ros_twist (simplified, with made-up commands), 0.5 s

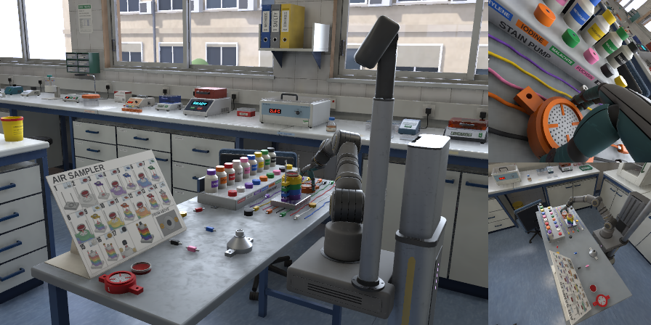R 398 -491 26, 0 0 -100, 91 -41 0, 74, tips 13 -3 105, 18 84 105, 3 83 106. Base. Camera -348 1342 606, 49 -84 -24, -86 -51 1

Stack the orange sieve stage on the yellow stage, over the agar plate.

twist: {linear: {x: 0.000, y: 0.000, z: 0.010}, angular: {x: 0.00, y: 0.00, z: 0.00}}
gripper: {position: 0.059}
thumb: {thumb_x: 0.000, thumb_y: 0.000, thumb_z: 0.000}
index: {index_x: 0.000, index_y: 0.000, index_z: 0.000}
middle: {middle_x: 0.000, middle_y: 0.000, middle_z: 0.000}
cmd_vel: {linear: {x: 0.000, y: 0.000}, angular: {z: 0.000}}
